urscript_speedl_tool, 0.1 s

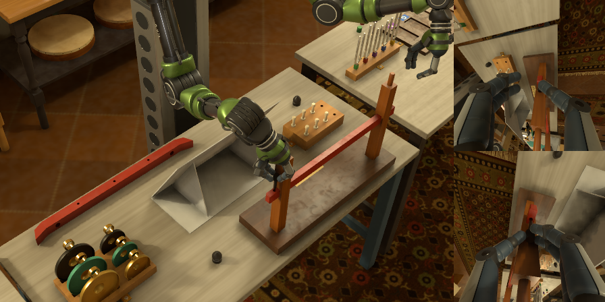R 141 1287 1133, 12 98 14, -88 4 47, 9, tips 0 -14 146, 12 10 145, -12 14 147. L 600 1255 1549, -30 95 2, 42 15 -89, 28, tips 0 23 145, 12 -22 146, -12 -22 147. Base. Camera 1587, 1 72 69, 100 -1 0

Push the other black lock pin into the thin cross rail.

speedl(in_tool([0.006, 0.004, 0.025, 0.00, 0.00, 0.00]), a=5) # right
rq_move(255) # right
set_thumb([0.000, -0.001, -0.010]) # right
set_index([0.000, 0.000, 0.000]) # right
set_middle([0.000, 0.000, 0.000]) # right
speedl(in_tool([0.000, 0.000, 0.000, 0.00, 0.00, 0.00]), a=5) # left
rq_move(200) # left
set_thumb([0.000, 0.000, 0.000]) # left
set_index([0.000, 0.000, 0.000]) # left
set_middle([0.000, 0.000, 0.000]) # left
set_base([0.000, 0.000, 0.00])
